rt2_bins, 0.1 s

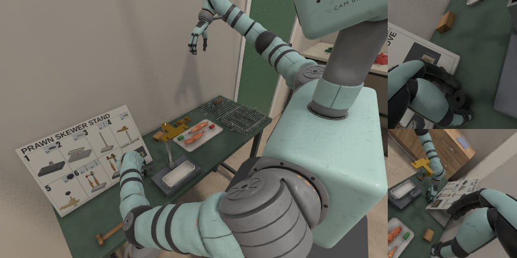R 510 -334 468, -3 1 -100, 21 98 0, 50, tips 12 8 105, 20 71 105, 5 70 105. L 558 70 20, 0 0 -100, -69 72 0, 38, tips 13 -14 105, 20 -64 106, 6 -64 105. Base. Camera 38 400 727, 44 -64 -63, -83 -56 -2

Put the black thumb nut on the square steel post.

0 128 128 128 128 128 128 98 128 128 128 128 128 128 128 128 128 128 128 127 128 128 128 167 128 128 128 128 130 128 128 129 128 128 128 128
